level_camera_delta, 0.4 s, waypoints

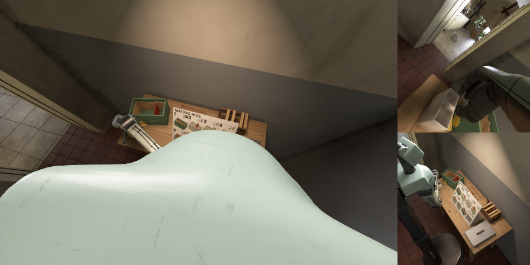R -470 794 389, 0 96 27, -94 -9 33, 26, tips 19 34 149, 31 79 150, 8 79 150, -14 49 80. Base. Camera 966, 0 91 40, 100 0 0

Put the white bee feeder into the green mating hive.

R496524500500500501500t500500500i500499500m500499500r500500500 B500500500
